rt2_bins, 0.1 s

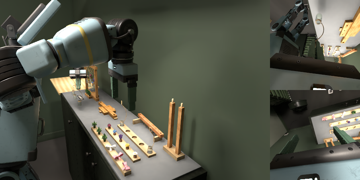R 310 -522 370, 0 1 -100, 1 100 1, 110. L 365 286 178, -21 -53 -82, 93 -37 0, 2. Base. Camera 46 -1070 602, 47 83 -31, 87 -49 1

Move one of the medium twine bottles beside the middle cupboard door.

0 128 128 128 128 128 128 0 127 128 127 128 127 151 255 128 128 128
